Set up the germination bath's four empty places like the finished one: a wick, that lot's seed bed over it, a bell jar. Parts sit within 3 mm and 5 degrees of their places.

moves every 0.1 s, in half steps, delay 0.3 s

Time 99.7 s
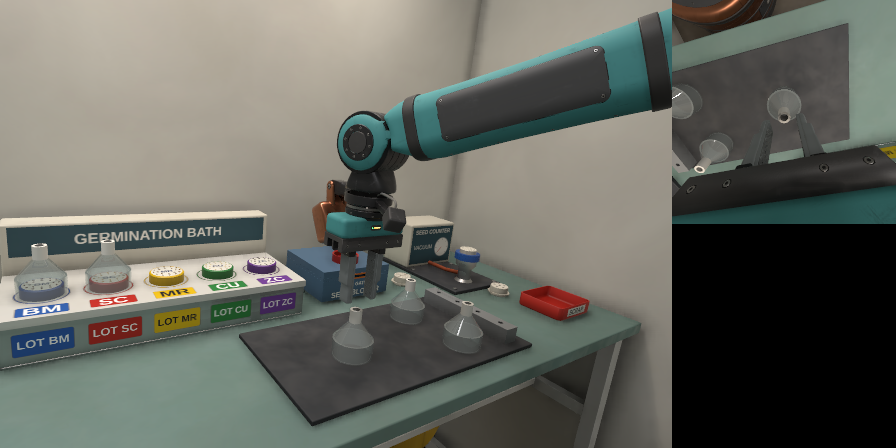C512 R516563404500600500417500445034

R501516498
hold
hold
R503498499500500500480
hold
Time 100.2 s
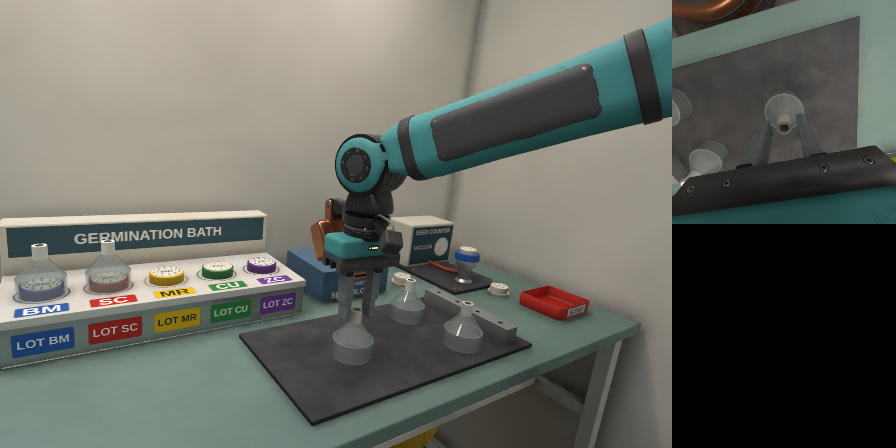C512 R516569404500600500417500445034

hold
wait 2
R503498499502500501495
hold
hold
R501498498500500500500
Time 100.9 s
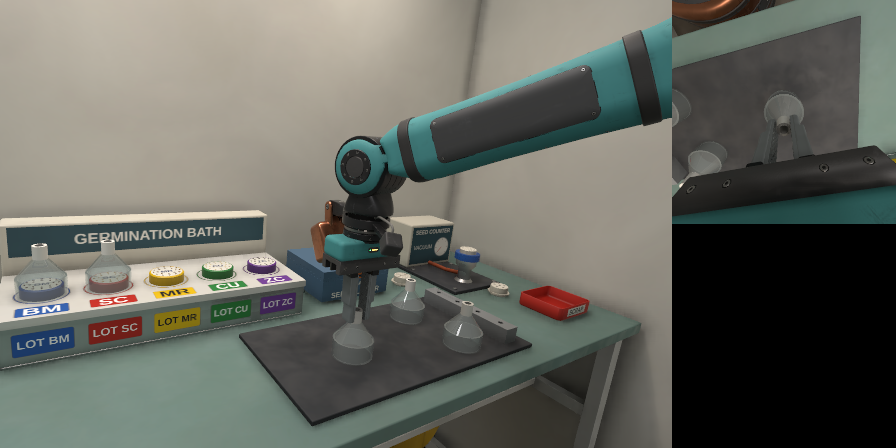C512 R516570404500600500417500445018

hold
hold
hold
hold
hold
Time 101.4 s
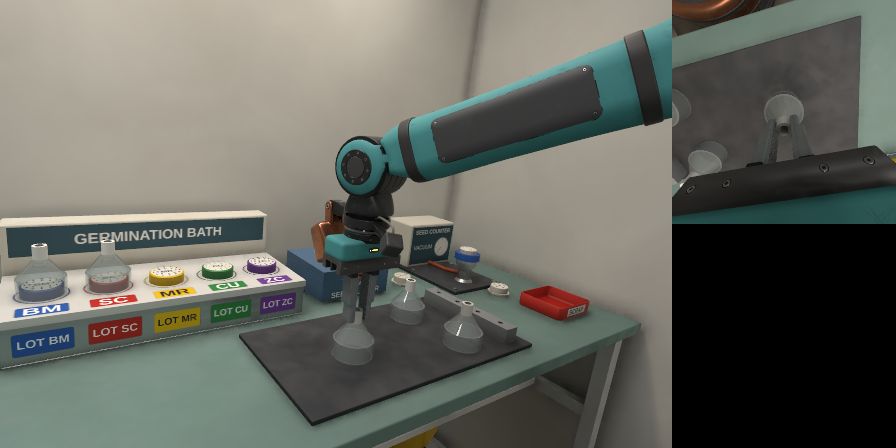C512 R516570404500600500417500445018

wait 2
R496480499
R486460503
R456436512
R425424520
R390428528
R371438532
R360450534
R356458536
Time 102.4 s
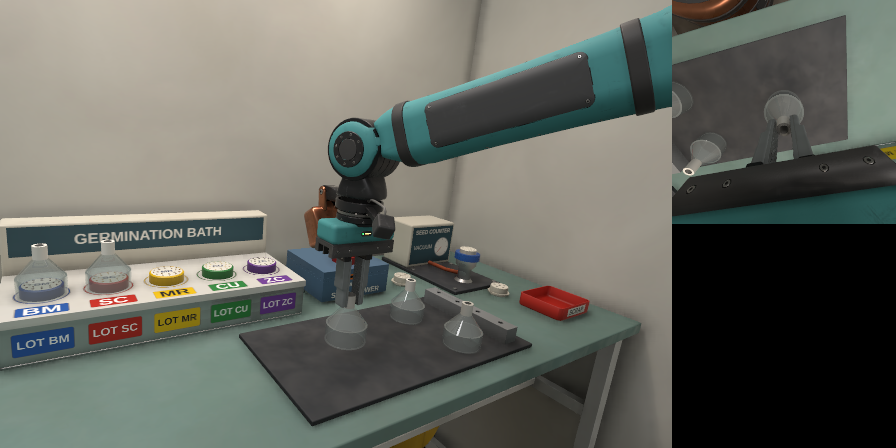C512 R509561406500600500417500445018

R353464537
R353466537
R353468537
R353468537
R353470537
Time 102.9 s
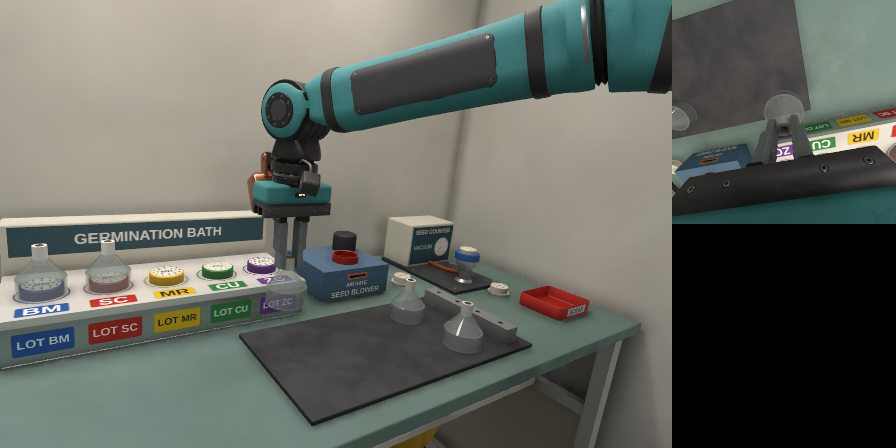C512 R485553412501600500417500445018

R353472537
R356476536
R363482534
R387494529
R419506521
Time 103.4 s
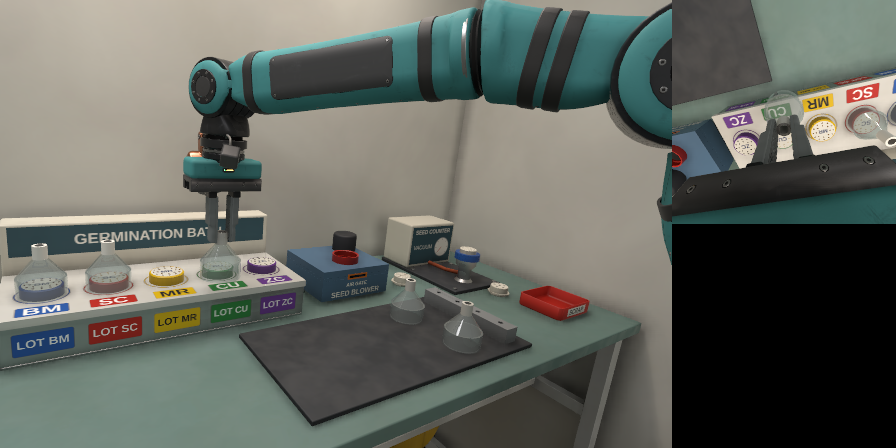C512 R454547420501600500417500445018

R455514513
R481514507
hold
R500504500
hold
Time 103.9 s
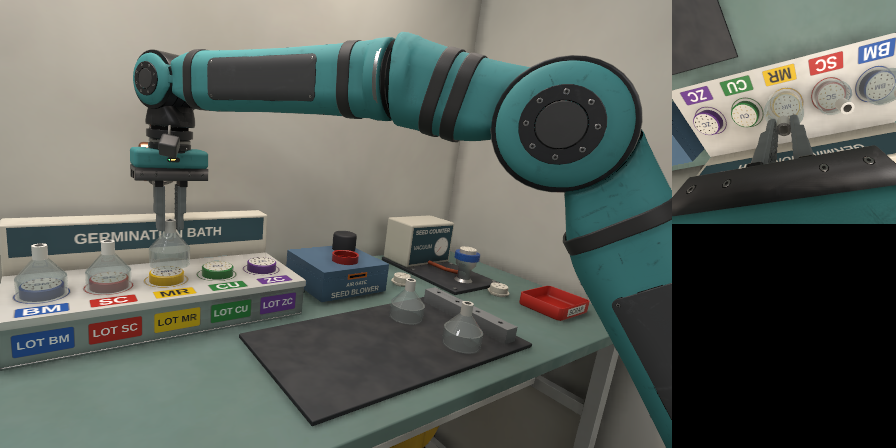C512 R436547425500600500417500445018

hold
R503498499
hold
hold
hold
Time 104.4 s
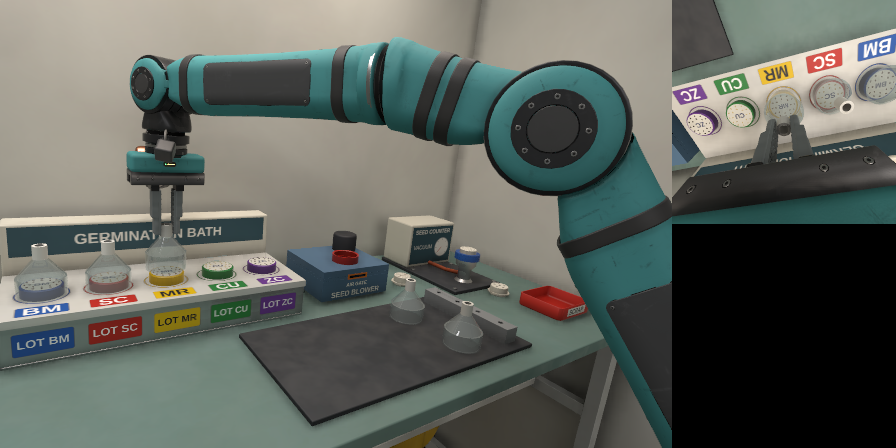C512 R435549425500600500417500445018

hold
R504496501
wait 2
R503500499
R502504501
R502508501
R503512499
R503518499
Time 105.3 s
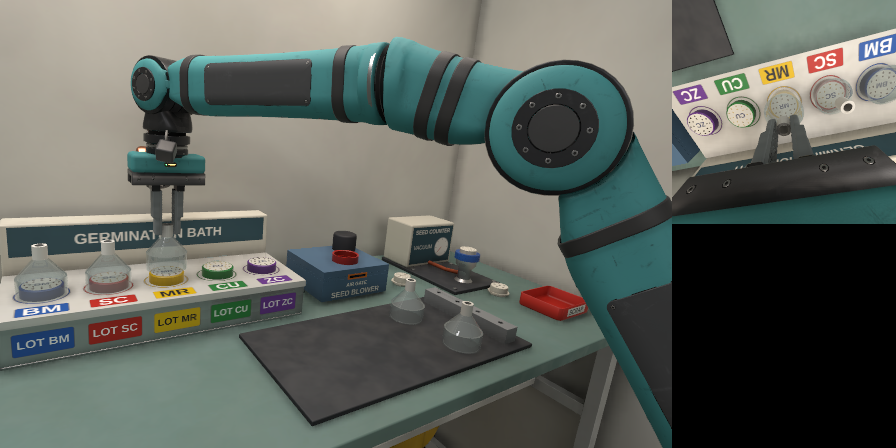C512 R435549425500600500417500445018

R503522499
R503520499
R503516499
R503508499
hold
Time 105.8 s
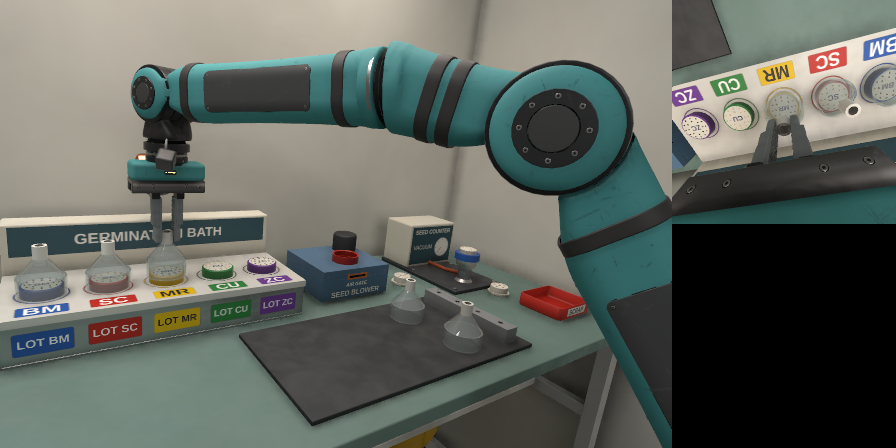C512 R435553425500600500417500445018

R503500499
hold
hold
hold
R503496499500500500516
hold
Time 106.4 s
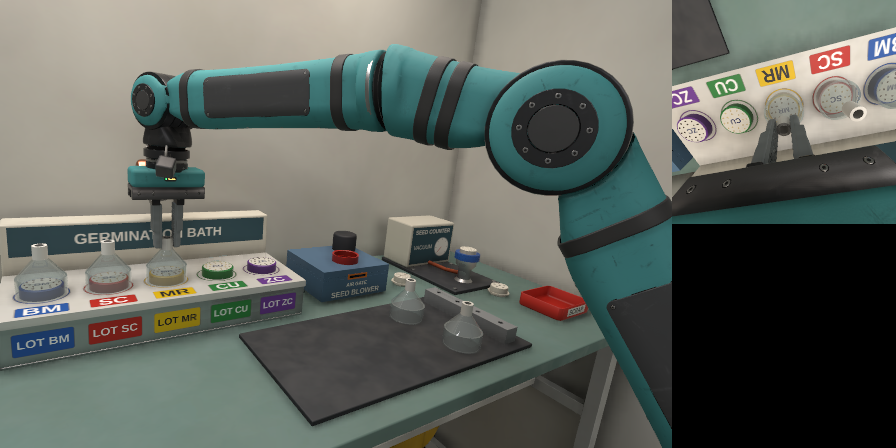C512 R435554425500600500417500445018

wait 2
R503486499
R503468499
R504452501
R509446501
R530456505
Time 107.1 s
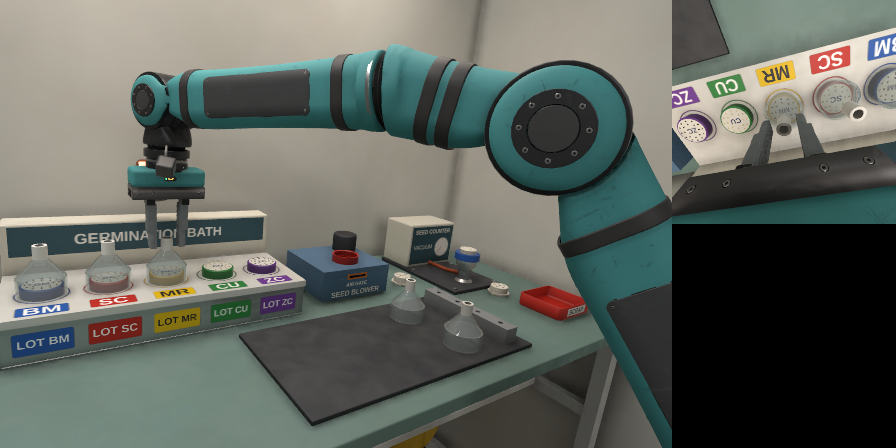C512 R435554425500600500417500445034

R565472510
R602486517
R633496521
R648504523
R655508523
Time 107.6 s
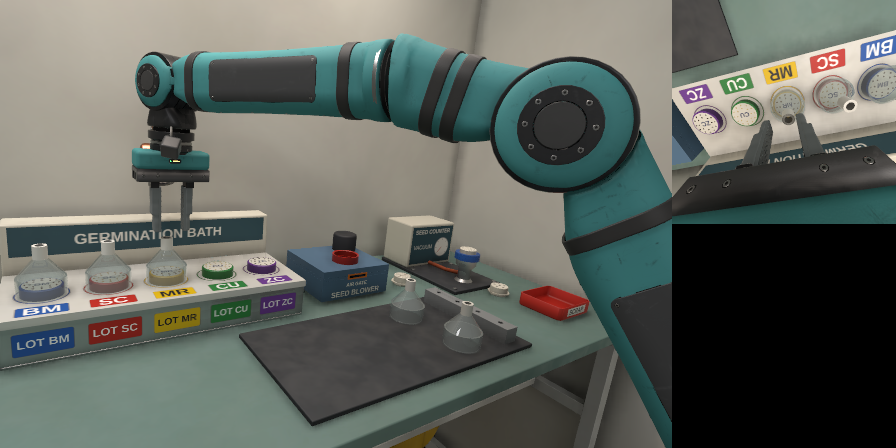C512 R438547426500600500417500445034

R658510526
R658512526
R658512526
R658514526
R659512524
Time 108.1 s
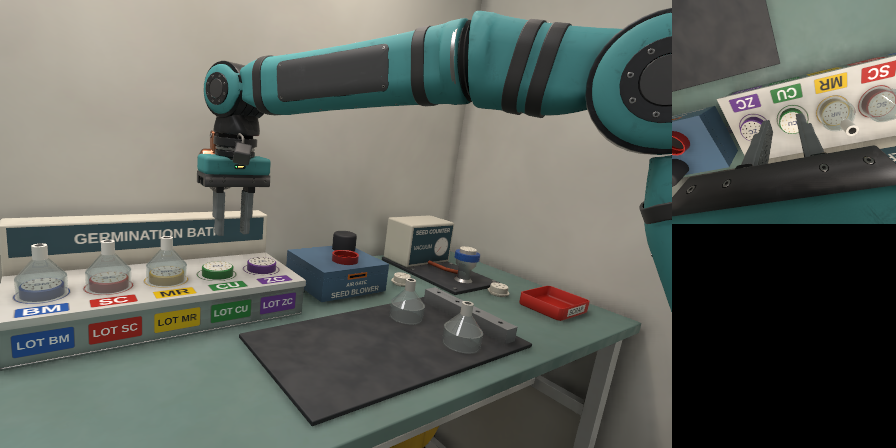C512 R464548430500600500417500445034

R659512524
R659512524
R658512526
R658514526
R658514526
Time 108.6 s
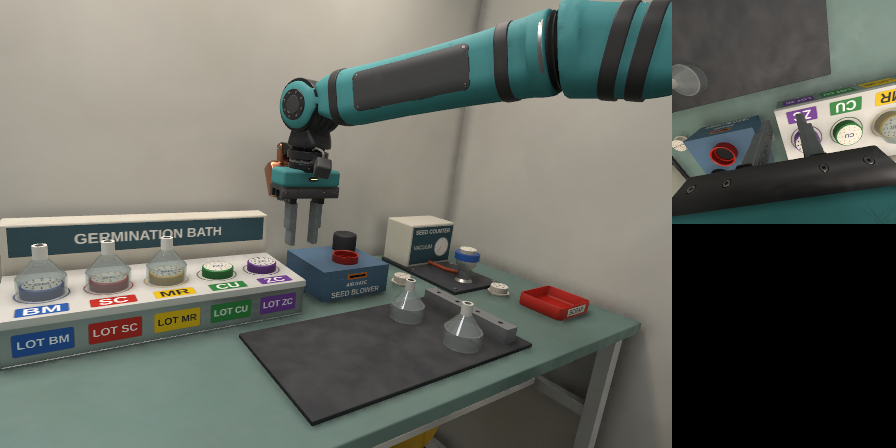C512 R494551435500600500417500445034

R658518526
R655520523
R637526521
R607532516
R572532511
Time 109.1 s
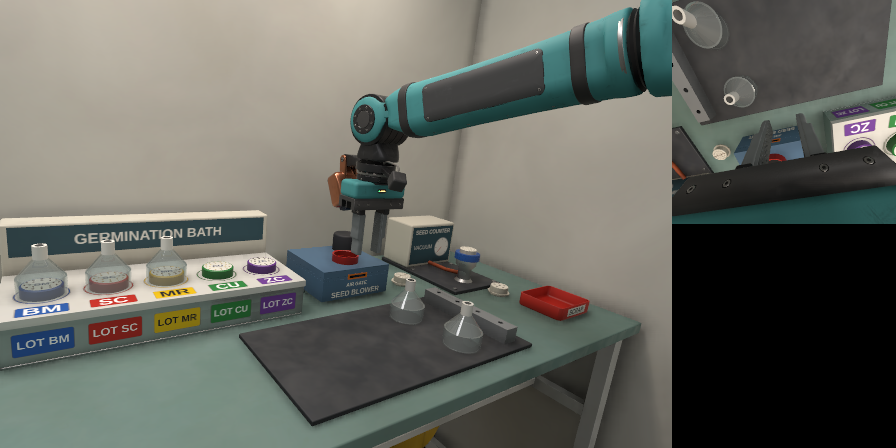C512 R523554440500600500417500445034

R539528507
R518518502
hold
hold
hold
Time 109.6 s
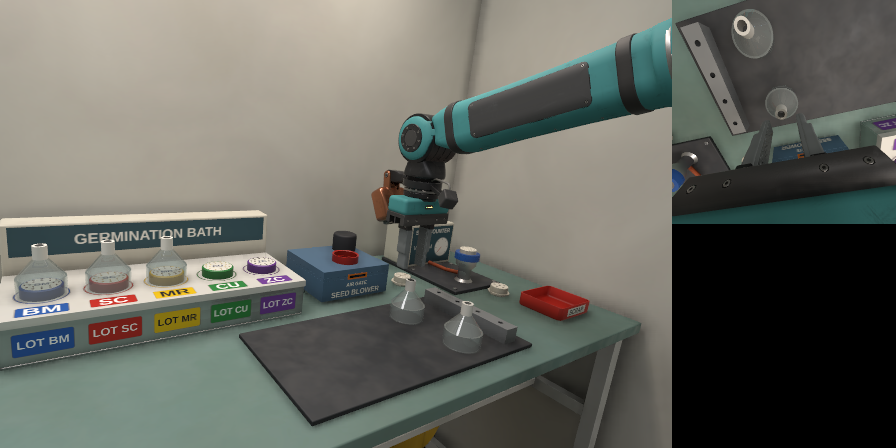C512 R543560444500600500417500445034

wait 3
R499500497
hold
hold
R499510497
R499522497
R501538498
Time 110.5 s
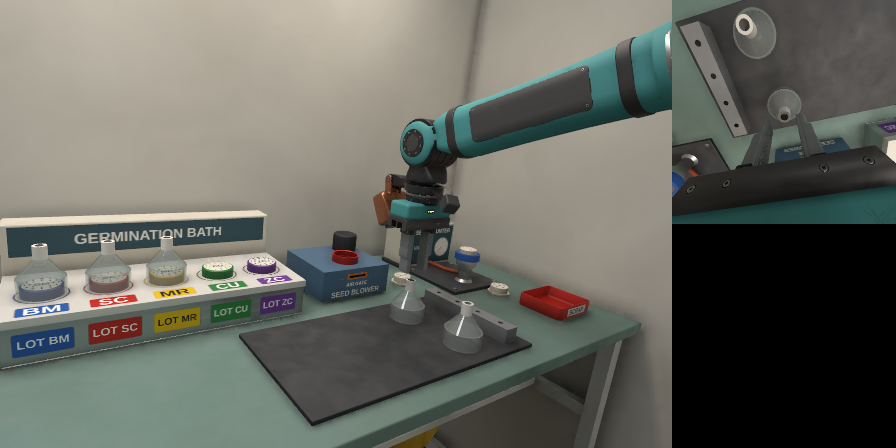C512 R544561444500600500417500445034

R500544500
R500540500
R501530498
R501518498
hold
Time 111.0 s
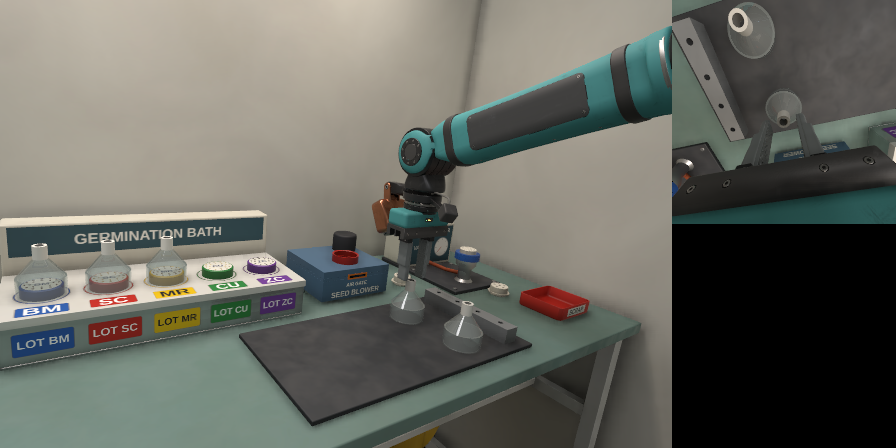C512 R543567444500600500417500445034

hold
R501498498500500500480
hold
hold
hold
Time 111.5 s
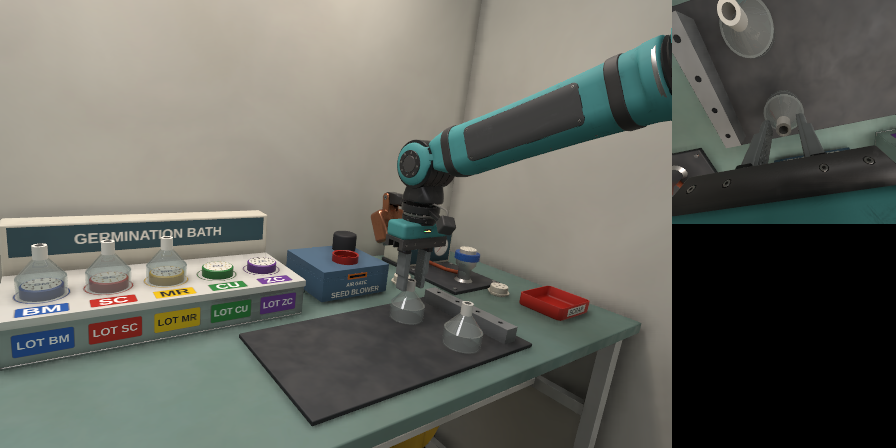C512 R543570444500600500417500445034

hold
R500498500500500500496
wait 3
R499478497
R492456497
R466428497
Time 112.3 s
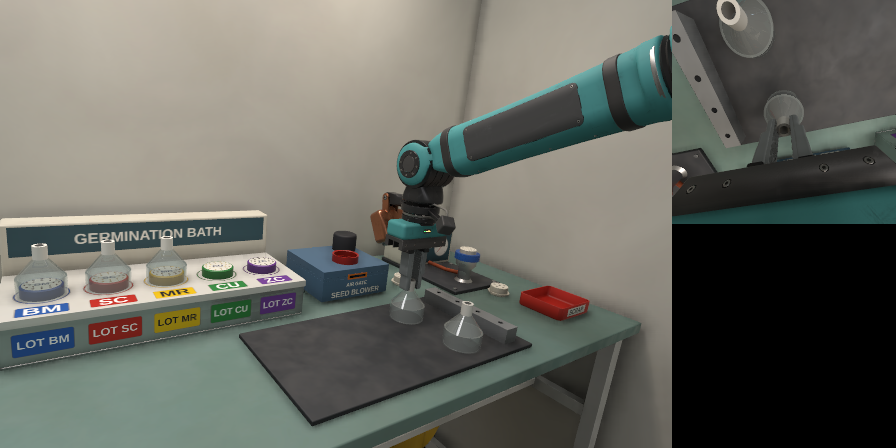C512 R543570444500600500417500445017

R437414494
R402416492
R380428490
R364444489
R356456486
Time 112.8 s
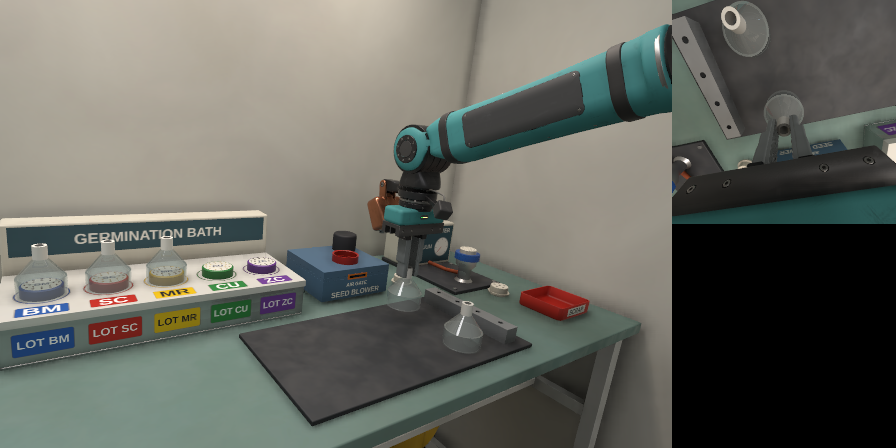C512 R540562443500600500417500445017

R352468488
R350472487
R352476488
R350478487
R350478487
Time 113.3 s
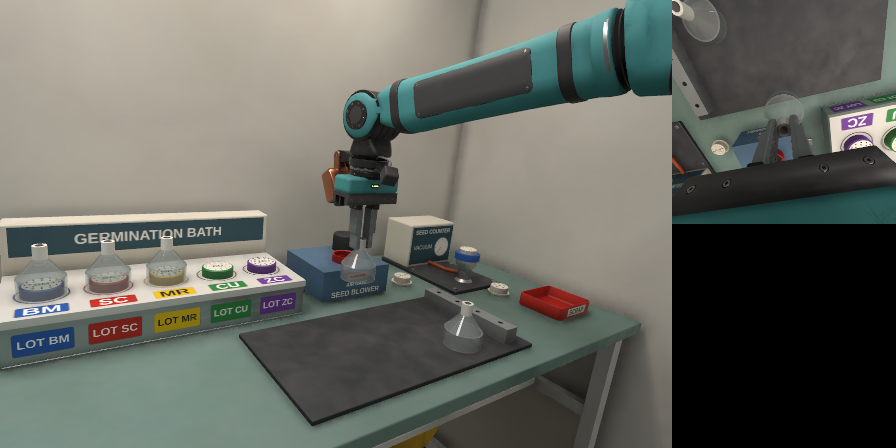C512 R512551442501600500417501445017

R350478487
R351478490
R352480488
R355486488
R364492489
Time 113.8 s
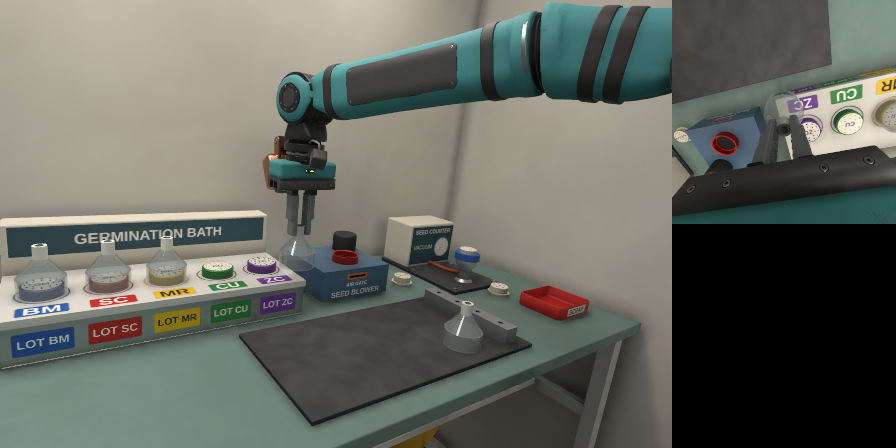C512 R483547439501600500417501445017

R390502492
R422512494
R457516496
R482516498
R494510498
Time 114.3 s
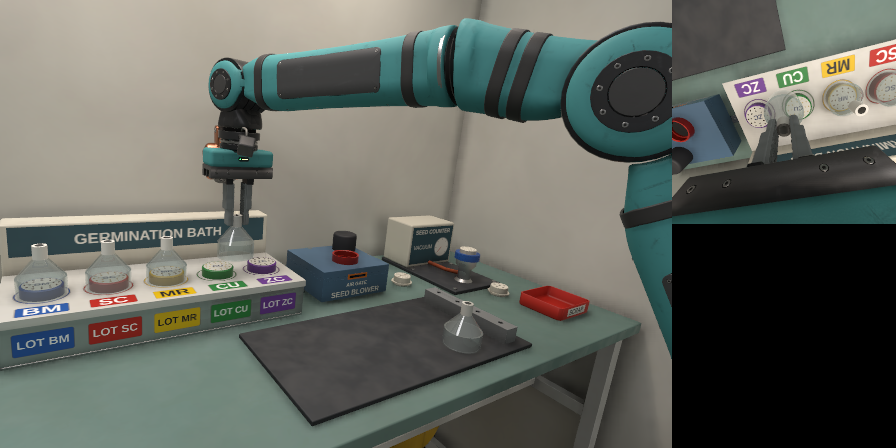C512 R459545438501600500417501445017

hold
hold
R503498499
hold
hold
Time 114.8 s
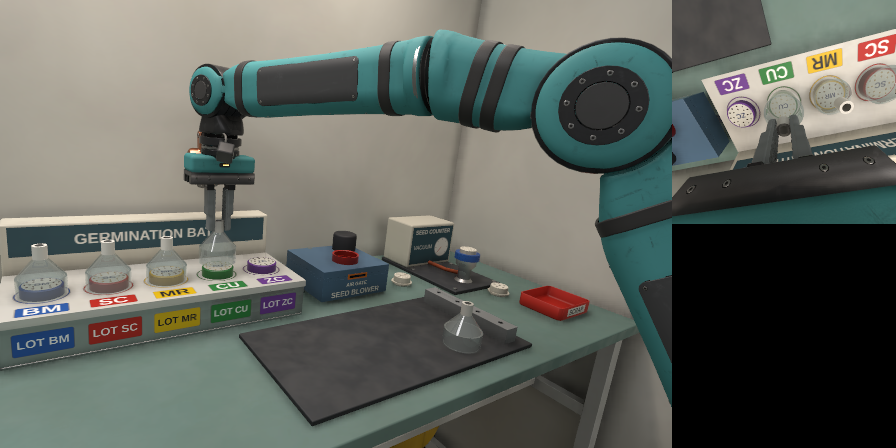C512 R453548437500600500417500445017

hold
hold
R504496501
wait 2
R504500501
R504504501
R504508501
R504512501
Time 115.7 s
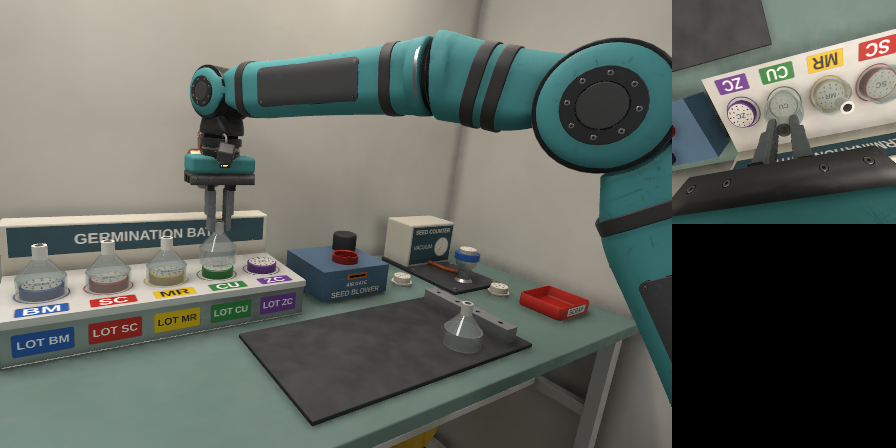C512 R453548437500600500417500445017

R503518499
R503524499
R503522499
R503518499
R503510499
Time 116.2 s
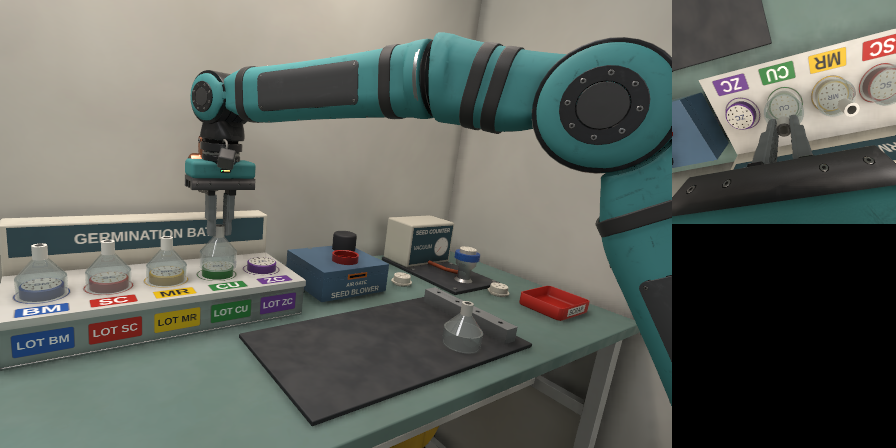C512 R454551437500600500417500445017

hold
hold
hold
hold
R503496499500500500517
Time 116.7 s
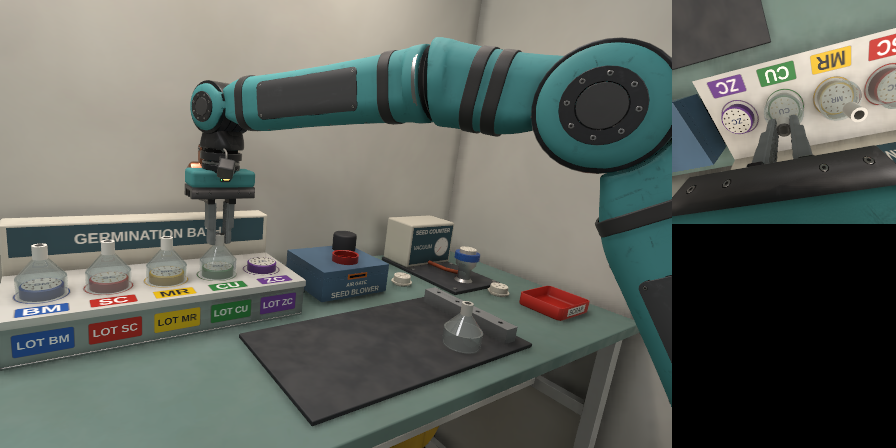C512 R454554437500600500417500445017

hold
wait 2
R503486499
R503466499
R504452501
R507446500
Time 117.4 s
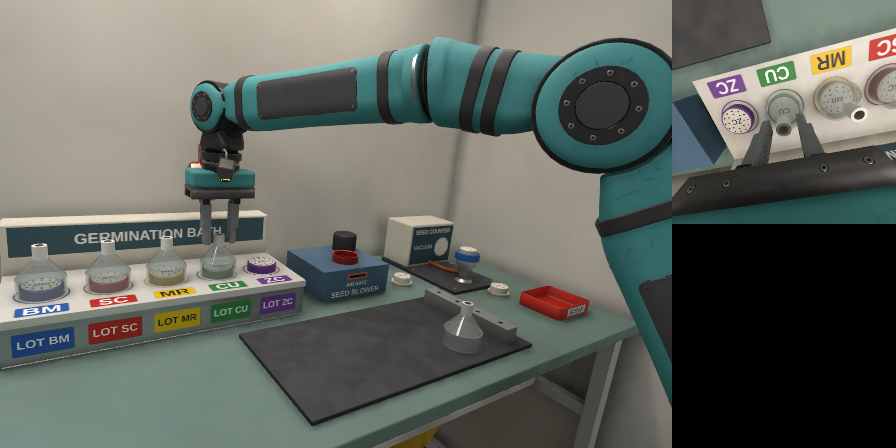C512 R454554437500600500417500445034

R529456495
R564472490
R605486483
R636496480
R653504477
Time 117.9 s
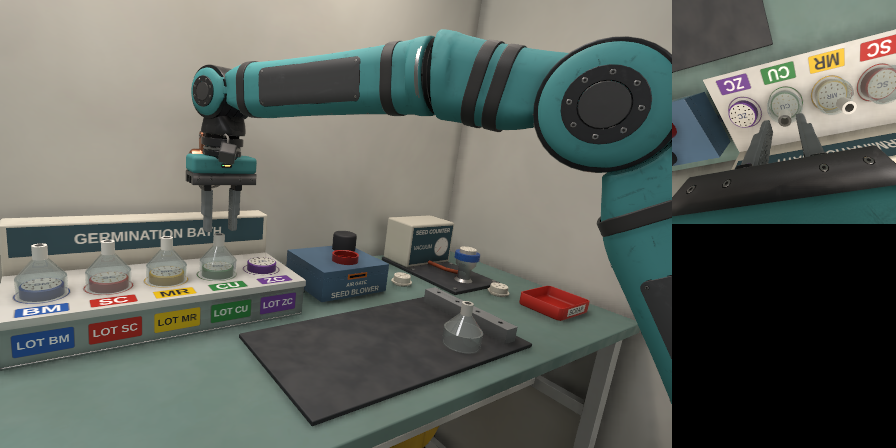C512 R454548437501600500417500445034

R658508475
R661512475
R662512476
R662512476
R662512476
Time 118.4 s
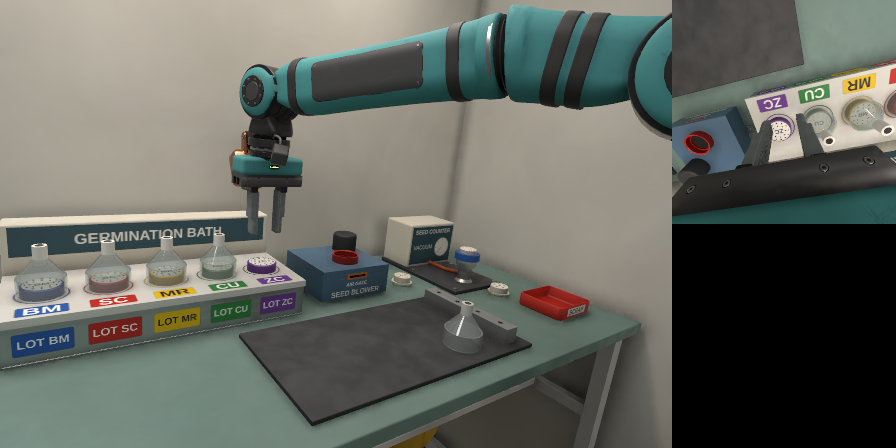C512 R480547434500600500417500445034

R661512475
R661514475
R661514475500500500500
R661514475
R661512475
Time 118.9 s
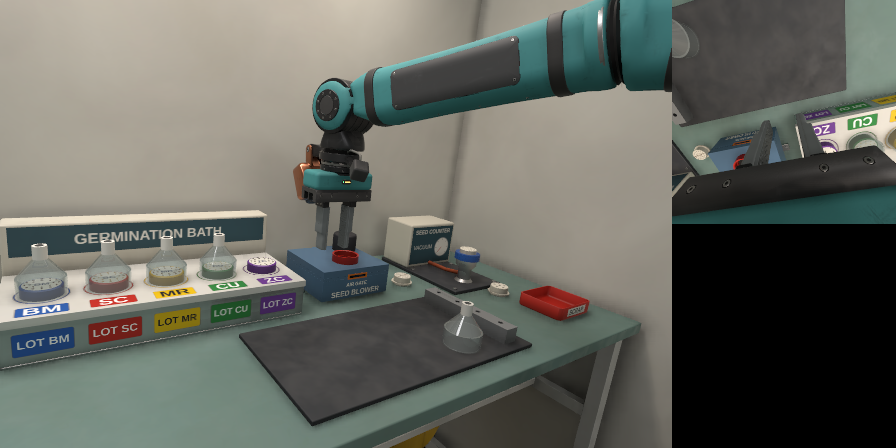C512 R508550430500600500417500445034

R661512475
R658514475
R658516475
R640522478
R609532481
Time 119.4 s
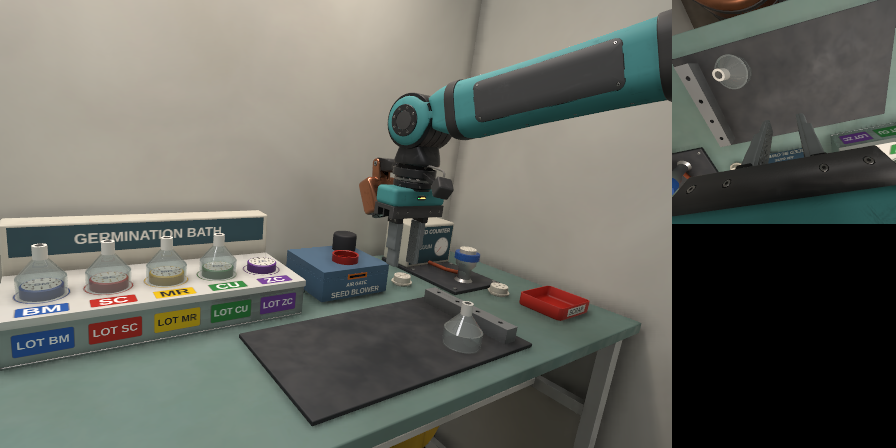C512 R541553425499600500417499445034

R571536487
R536532493
R516522498
hold
hold
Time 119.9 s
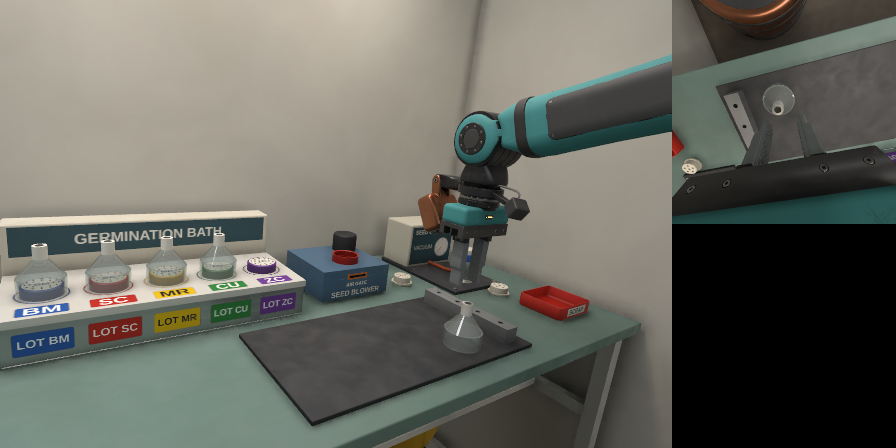C512 R562558421499600500417499445034

hold
R501498498
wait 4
R499498497
hold
hold
R499512497
R499524497
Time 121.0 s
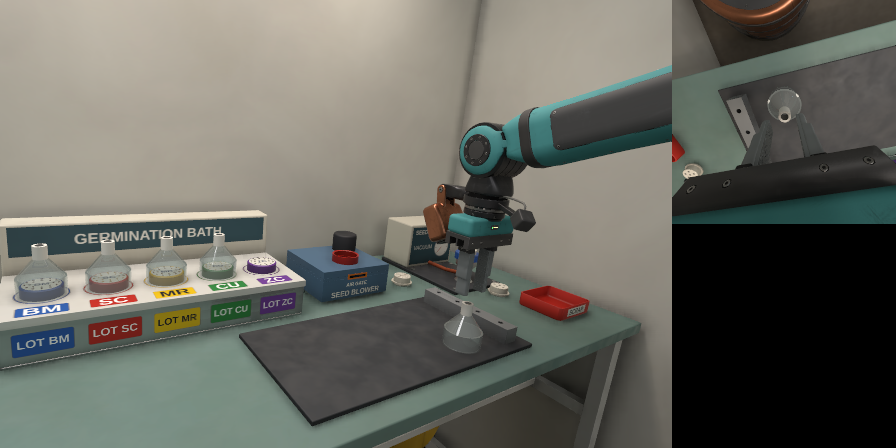C512 R564561421500600500417500445034

R501538498
R501544498
R501540498
R501530498
hold
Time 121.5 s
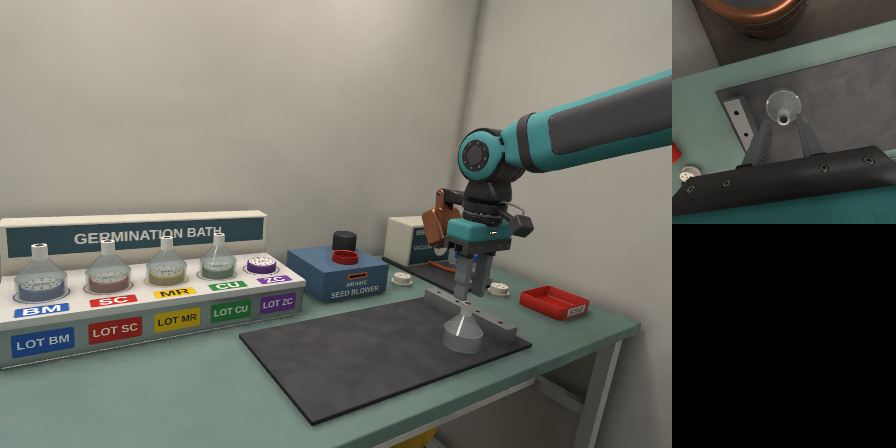C512 R564565421500600500417500445034

R501508498
hold
R500500500500500500480
hold
hold
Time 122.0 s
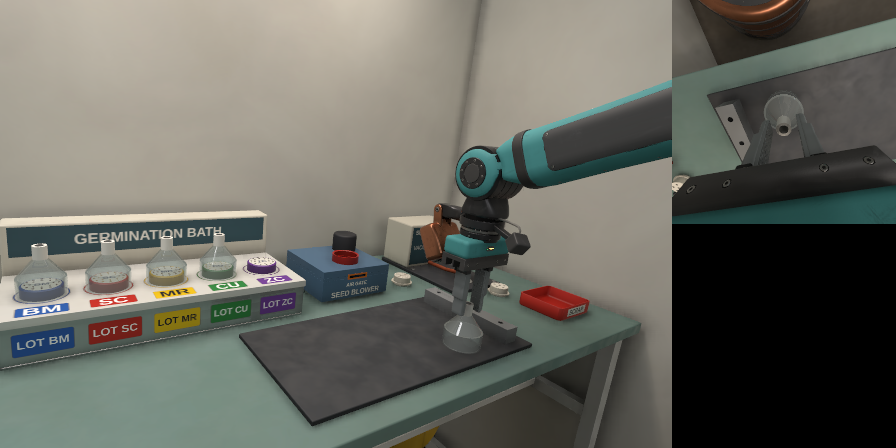C512 R564570421500600500417500445034

hold
hold
R501496498502500501496
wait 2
R501498498
hold
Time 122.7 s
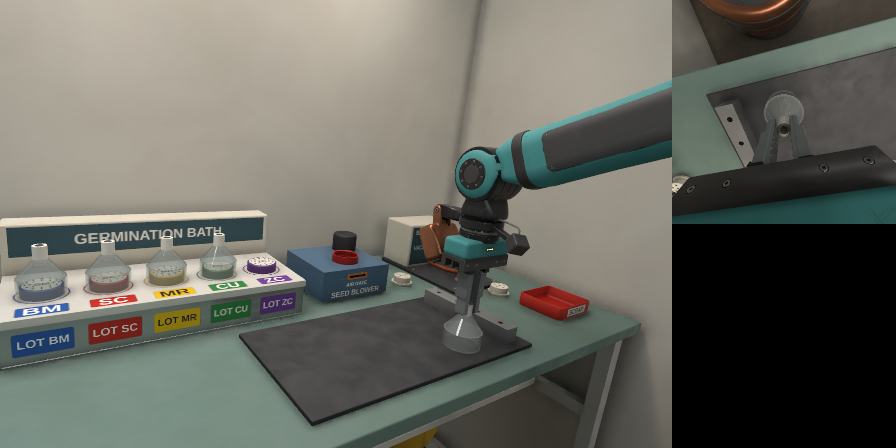C512 R564570421500600500417500445017

hold
R496482499
R483466503
R452450514
R417444524
R386446534
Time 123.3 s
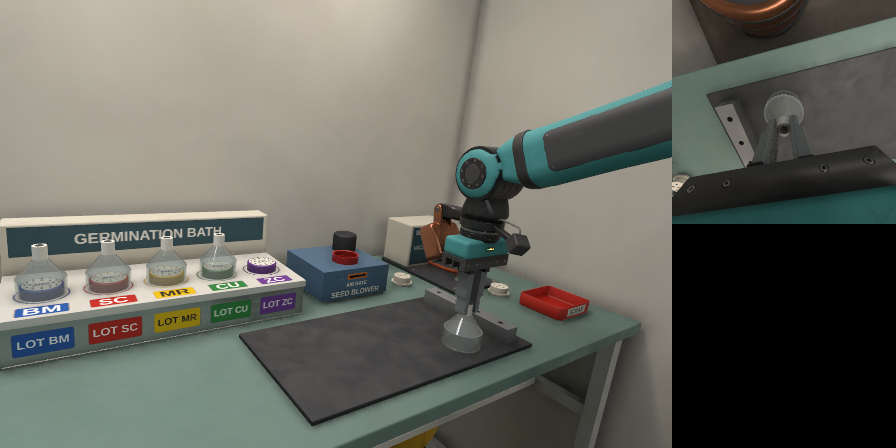C512 R564569421500600500417500445017

R365450540
R359456543
R356460543
R354464542
R353466544
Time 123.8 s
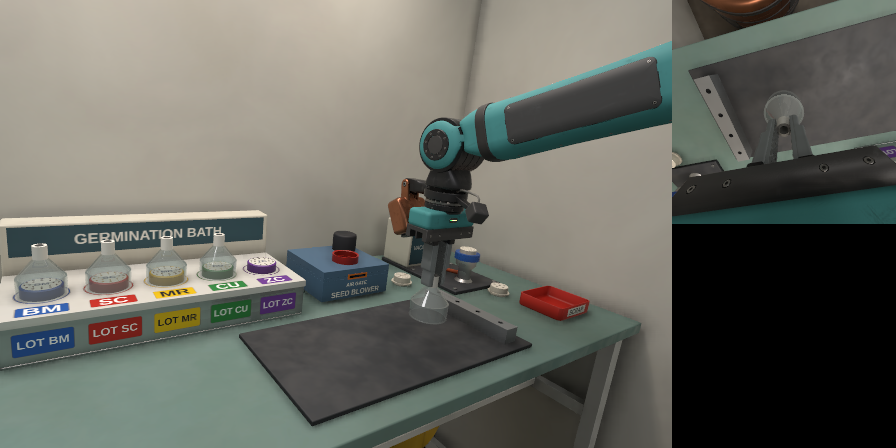C512 R546560426500600500417500445017

R353466544
R353466544
R353466544
R353466544
R353468544
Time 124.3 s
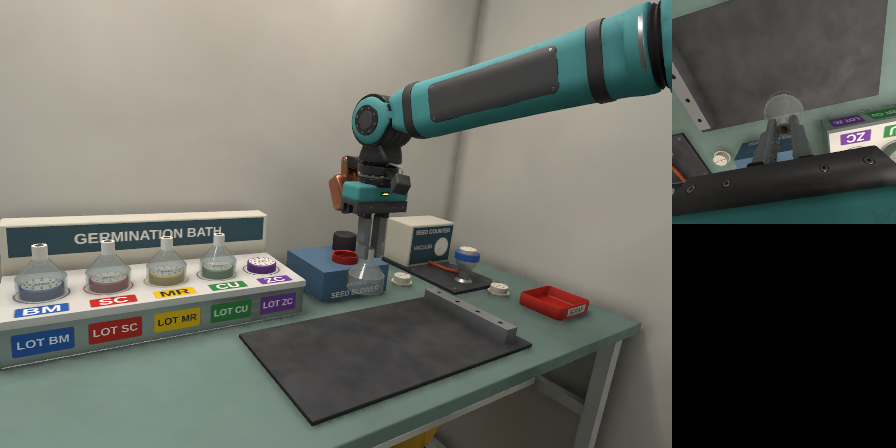C512 R518553435500600500417500445017

R355470545
R358474545
R364480542
R389492534
R419504525
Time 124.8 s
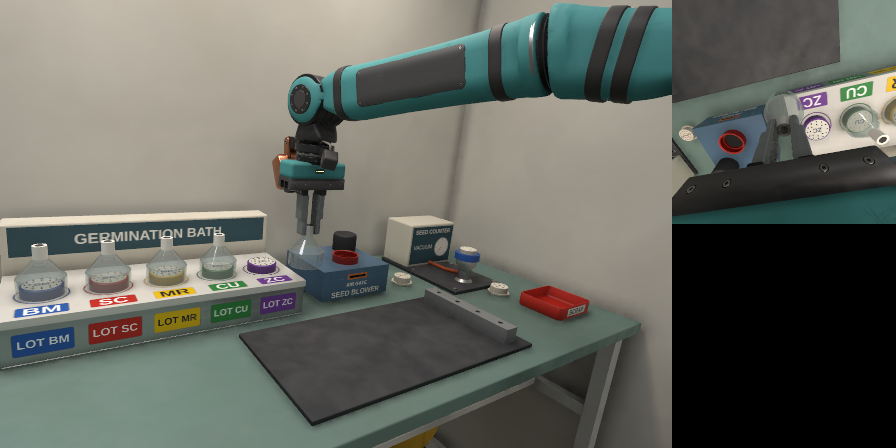C512 R490547444500600500417500445017

R455512513
R481514507
R494510501
hold
hold
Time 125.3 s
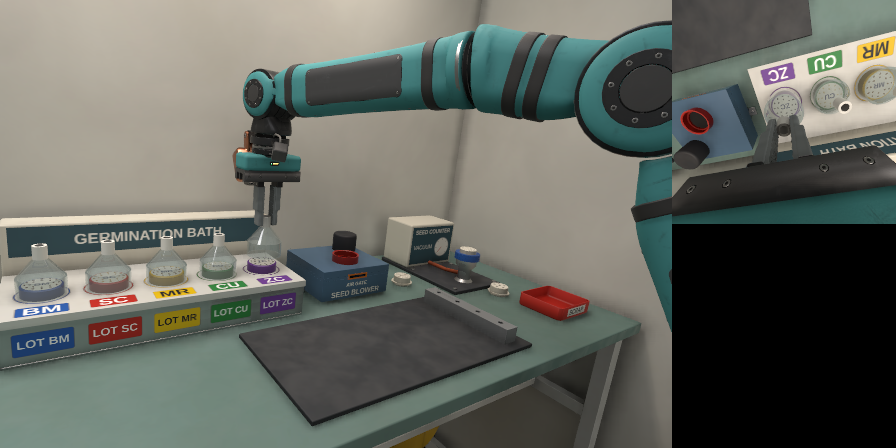C512 R472547449500600500417500445017

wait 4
R504496501
hold
hold
R503500502
R503506502
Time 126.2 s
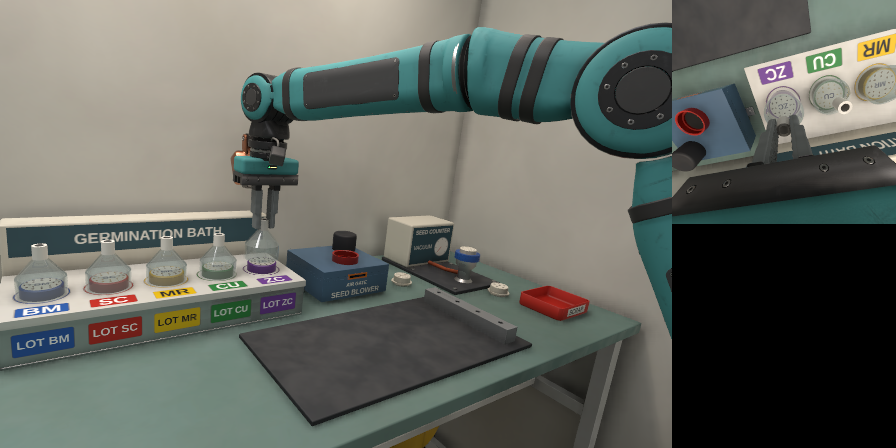C512 R471548449500600500417500445017

R503510502
R503514499
R503518499
R503522499
R503522499
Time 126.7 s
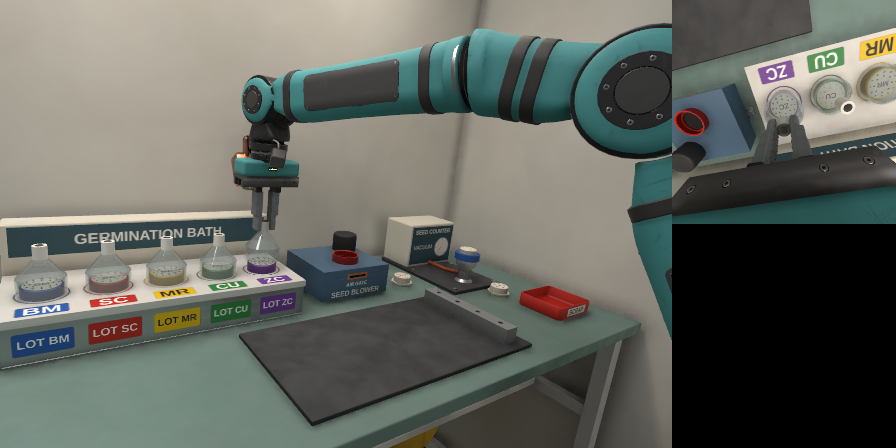C512 R472550450500600500417500445017

R503518499
R503510499
hold
R503500499
hold
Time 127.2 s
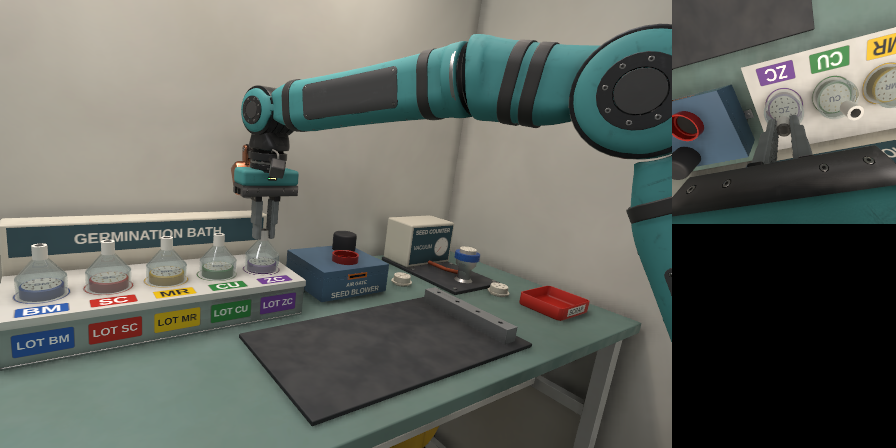C512 R472554450500600500417500445017

hold
hold
R503496499500500500517
hold
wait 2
R503486499
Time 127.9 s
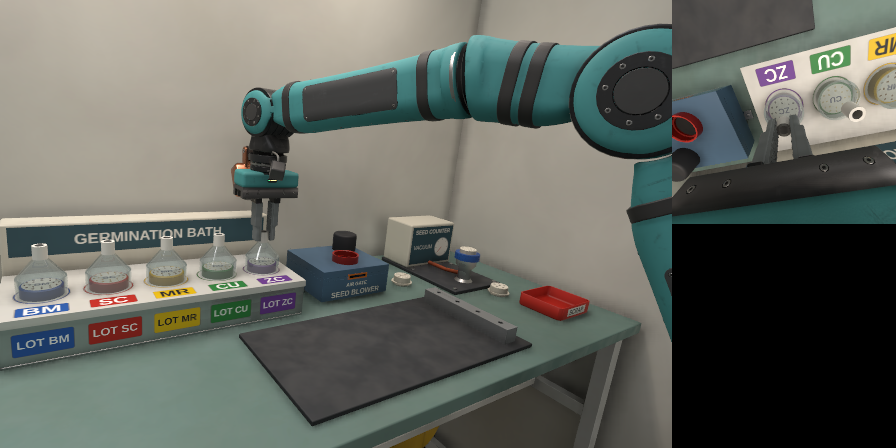C512 R472554450500600500417500445031

R503464499
R507432493
R514400483
R530390458500500500540
R550398428500500500540
R563424409500500500540
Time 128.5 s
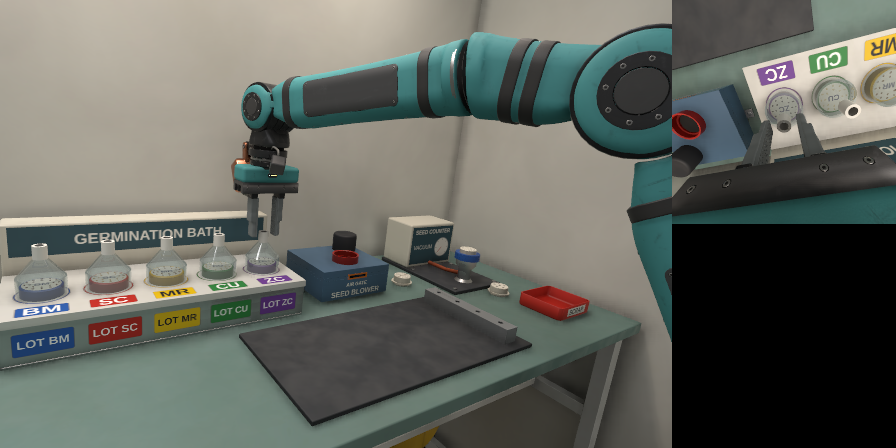C512 R472551450500600500417500445034

R564448408500500500533
R551468426
R536482449
R522490471
hold
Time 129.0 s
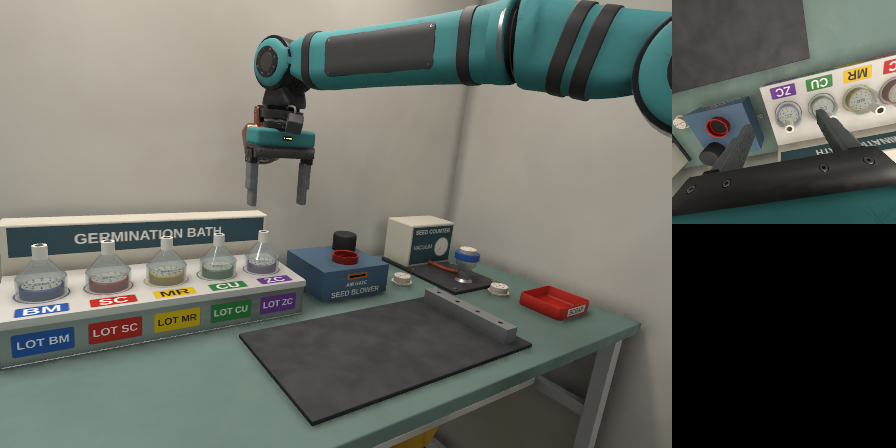C512 R480534438500600500417500445090

hold
R504496498
hold
hold
hold
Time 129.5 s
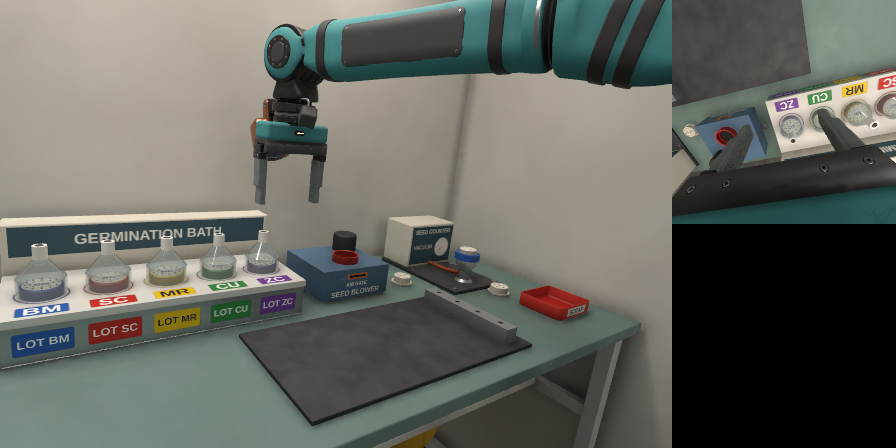C512 R484532431500600500417500445090

hold
hold
hold
hold
hold
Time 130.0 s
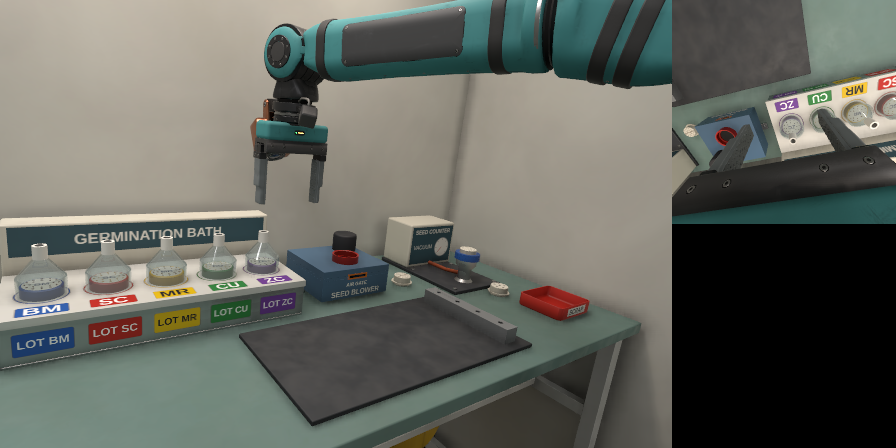C512 R484532431500600500417500445090

hold
hold
hold
hold
hold
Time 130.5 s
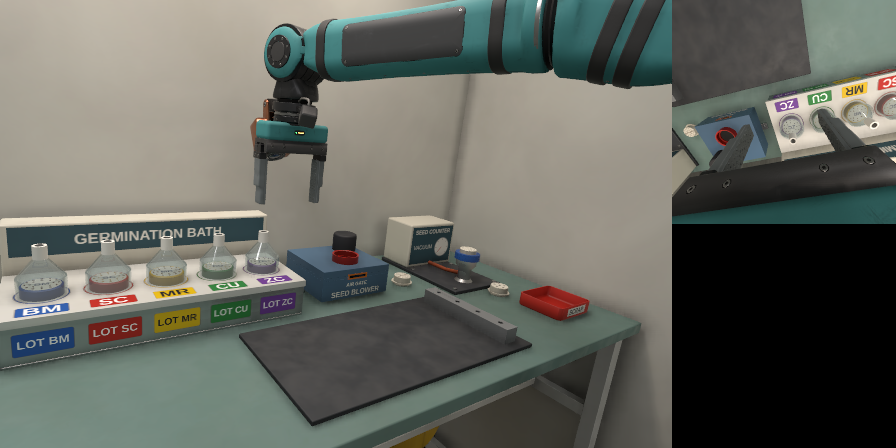C512 R484532431500600500417500445090

done
